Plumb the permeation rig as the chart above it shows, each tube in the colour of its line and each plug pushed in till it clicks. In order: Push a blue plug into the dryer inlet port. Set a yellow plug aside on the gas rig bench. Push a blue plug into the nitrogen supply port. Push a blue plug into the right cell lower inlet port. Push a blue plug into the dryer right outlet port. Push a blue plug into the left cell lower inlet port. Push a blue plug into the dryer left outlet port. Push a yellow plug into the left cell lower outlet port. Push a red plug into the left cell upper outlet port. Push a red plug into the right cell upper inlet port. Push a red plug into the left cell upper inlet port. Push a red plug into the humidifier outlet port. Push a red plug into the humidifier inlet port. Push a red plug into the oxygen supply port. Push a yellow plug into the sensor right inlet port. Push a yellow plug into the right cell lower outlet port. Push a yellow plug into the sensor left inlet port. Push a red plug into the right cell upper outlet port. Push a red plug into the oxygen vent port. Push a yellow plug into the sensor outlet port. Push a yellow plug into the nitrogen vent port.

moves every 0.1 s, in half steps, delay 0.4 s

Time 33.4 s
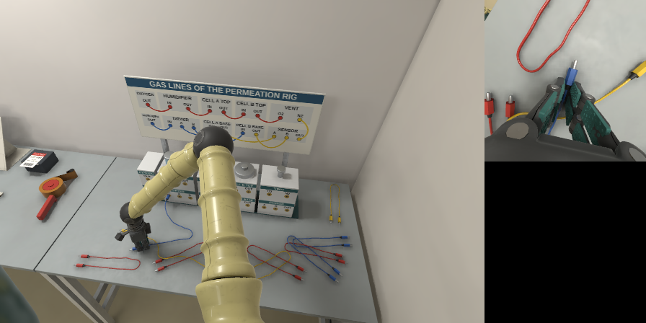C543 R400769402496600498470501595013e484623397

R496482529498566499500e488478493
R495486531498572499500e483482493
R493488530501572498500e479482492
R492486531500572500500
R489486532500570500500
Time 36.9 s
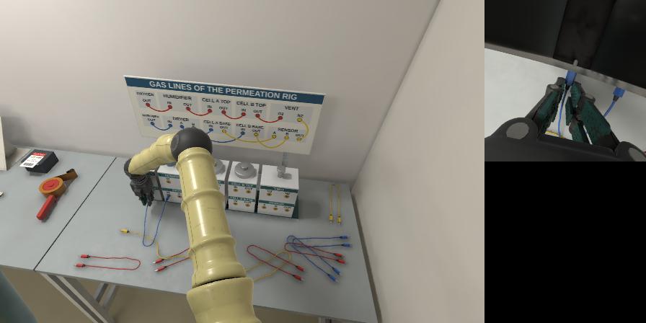C543 R396757455502600506599499485013e469622395

R501498496500502500500
hold
hold
R498498496
R498500496498500499514
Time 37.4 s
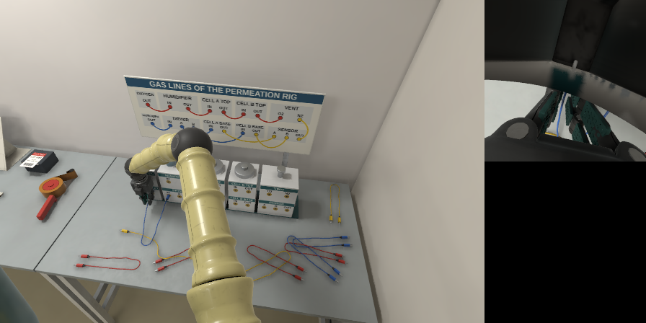C543 R396757456501600506599500485013e469622395

R498500496500500500512
hold
hold
R501498498
R500492493
R502484484
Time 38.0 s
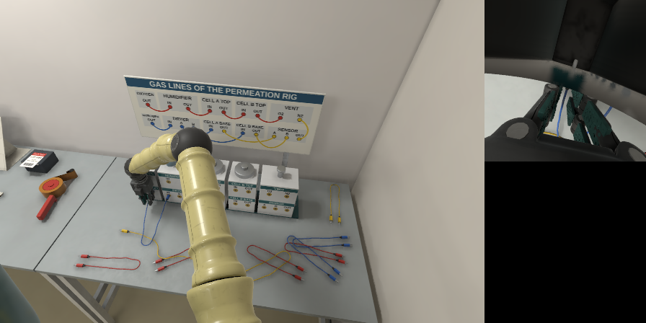C543 R396757455501600507599500484025e469622395

R509478472500504500500
R517474460498508499500
R539476454497514500500e528446493
R562482449499520502500e539438491
R587492450500528500500e543438489
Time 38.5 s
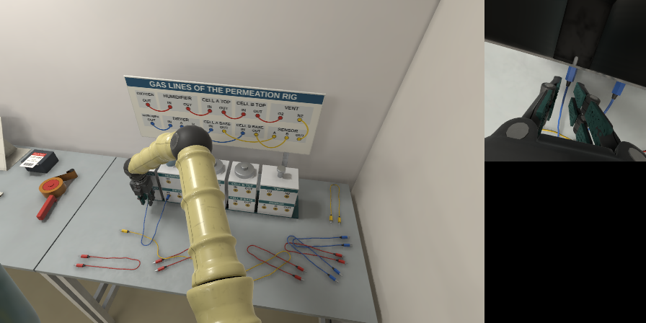C543 R396755454501600507599500485026e469620394

R599498454498532499500
R606502457497534500500
R609504456497536500500
R609504456498536499500e537456487
R606504457498536499500
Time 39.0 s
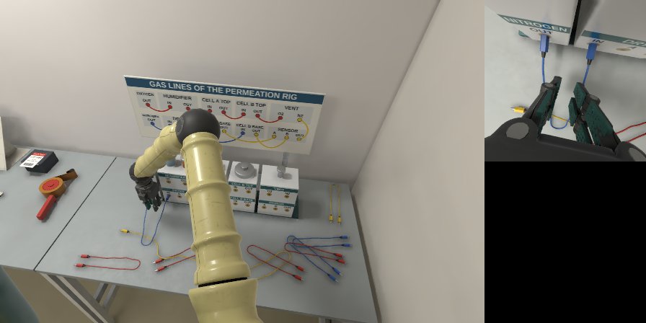C543 R409750441502600507595501469026e476604391

R608504458498536499500
R611504457498534499500
R608502458498534499500e534470488
R610504459498536499500
R610504459498534499500
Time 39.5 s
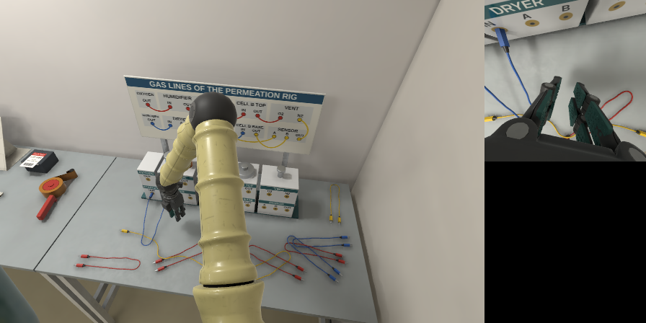C543 R438751429503600505579501439026e486590387

R608504461498534499500
R610504459498536499500
R608502461498534499500e545486493
R613502461498534499500
R613504461500536500500
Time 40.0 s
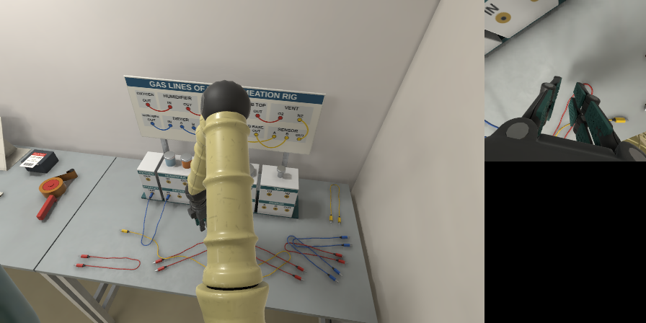C543 R469752418504600503555501417026e494581383

R610504462500534500500
R611504460498534499500
R614504460498536499500
R614504463500534500500
R616502461500534500500
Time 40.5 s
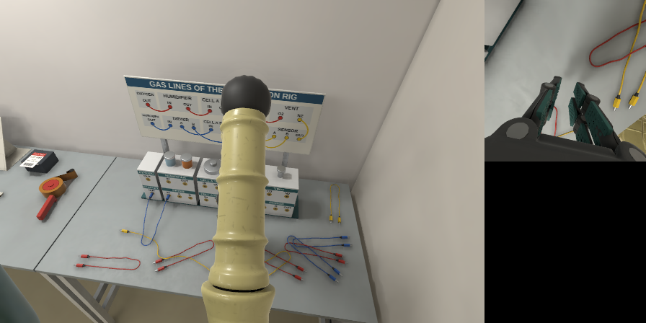C543 R497753407505600501528500404026e506577381

R614502460498534499500
R613504461498534499500e595504473
R606504464501532498500e589504471
R567502477501520498500e551502481
R520498493e511502496
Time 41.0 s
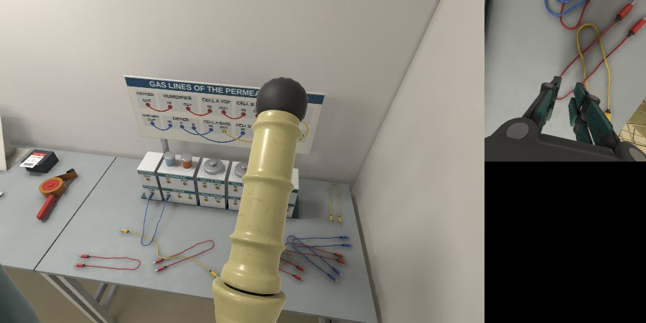C543 R531754395504600500491500400026e527577377

R497498500e492500504
Re489500504
R496496499498500499500
hold
hold
